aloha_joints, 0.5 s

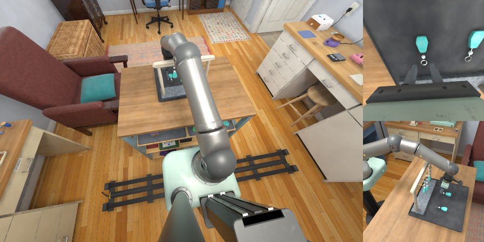R joints -8 61 0 57 2 73 6, 676 95 46, -20 -1 -98, 3 -100 0, 33. Torso joints 577. Camera -6 139 688, 44 -8 -89, -17 -98 0
[-0.143, 1.062, -0.004, 0.995, 0.027, 1.280, 0.104, 0.30, 0.577]

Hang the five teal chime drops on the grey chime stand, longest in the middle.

[-0.141, 1.079, -0.004, 1.020, 0.026, 1.239, 0.102, 0.25, 0.577]
